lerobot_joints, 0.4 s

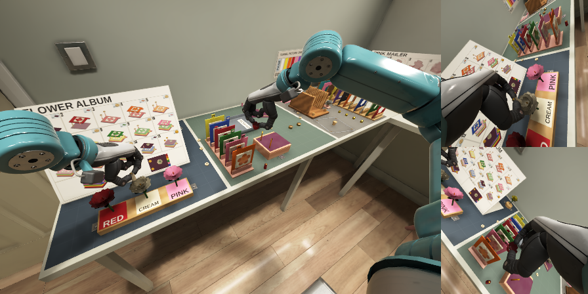R joints 112 78 -78 121 83 -75 32, 499 -326 203, 0 -1 -100, 98 22 0, 10, tips 17 28 106, 18 63 108, 6 44 71. L joints 115 32 -100 107 76 -54 40, 543 40 126, 0 0 -100, -75 67 0, 1, tips 18 -34 106, 19 -56 108, 6 -44 65. Torso joints 197. Base. Head -28 40. Camera 192 -40 459, 68 -36 -64, -47 -88 0
{"right_j1.pos": 112.0, "right_j2.pos": 77.8, "right_j3.pos": -78.4, "right_j4.pos": 120.6, "right_j5.pos": 82.6, "right_j6.pos": -74.8, "right_j7.pos": 31.8, "right_grip.pos": 10, "right_thumb_x.pos": 17.4, "right_thumb_y.pos": 28.3, "right_thumb_z.pos": 106.2, "right_index_x.pos": 17.7, "right_index_y.pos": 62.7, "right_index_z.pos": 107.8, "right_middle_x.pos": 6.1, "right_middle_y.pos": 43.6, "right_middle_z.pos": 70.6, "left_j1.pos": 115.2, "left_j2.pos": 32.2, "left_j3.pos": -99.6, "left_j4.pos": 106.7, "left_j5.pos": 75.9, "left_j6.pos": -53.8, "left_j7.pos": 39.9, "left_grip.pos": 1, "left_thumb_x.pos": 18.2, "left_thumb_y.pos": -34.3, "left_thumb_z.pos": 106.0, "left_index_x.pos": 18.9, "left_index_y.pos": -56.4, "left_index_z.pos": 107.7, "left_middle_x.pos": 6.4, "left_middle_y.pos": -44.4, "left_middle_z.pos": 64.6, "t1.pos": 197.3, "forward.pos": 0.0, "left.pos": 0.0, "turn_left.pos": 0.0, "pan.pos": -28.0, "tilt.pos": 40.0}

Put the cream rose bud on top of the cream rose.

{"right_j1.pos": 112.0, "right_j2.pos": 77.8, "right_j3.pos": -78.4, "right_j4.pos": 120.6, "right_j5.pos": 82.6, "right_j6.pos": -74.7, "right_j7.pos": 31.7, "right_grip.pos": 9, "right_thumb_x.pos": 17.3, "right_thumb_y.pos": 28.9, "right_thumb_z.pos": 105.7, "right_index_x.pos": 17.6, "right_index_y.pos": 61.1, "right_index_z.pos": 107.0, "right_middle_x.pos": 6.0, "right_middle_y.pos": 43.6, "right_middle_z.pos": 71.1, "left_j1.pos": 114.4, "left_j2.pos": 30.7, "left_j3.pos": -99.7, "left_j4.pos": 105.6, "left_j5.pos": 75.1, "left_j6.pos": -53.4, "left_j7.pos": 40.2, "left_grip.pos": 0, "left_thumb_x.pos": 18.0, "left_thumb_y.pos": -37.3, "left_thumb_z.pos": 104.8, "left_index_x.pos": 19.3, "left_index_y.pos": -53.7, "left_index_z.pos": 106.2, "left_middle_x.pos": 6.4, "left_middle_y.pos": -44.4, "left_middle_z.pos": 64.5, "t1.pos": 197.4, "forward.pos": 0.0, "left.pos": -0.2, "turn_left.pos": 0.0, "pan.pos": -28.0, "tilt.pos": 40.0}
